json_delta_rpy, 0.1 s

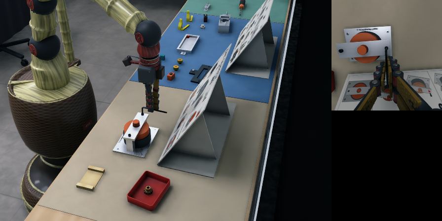R 650 -121 120, -1 0 -100, -20 98 0, 4. Base. Camera 1268 -1045 933, -41 68 -60, 86 51 -2

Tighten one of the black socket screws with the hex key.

{"arm": {"position": {"x": -0.9, "y": -6.2, "z": -0.1}, "rotation": {"roll": -0.1, "pitch": 0.0, "yaw": -9.4}, "grip": 0.00}}
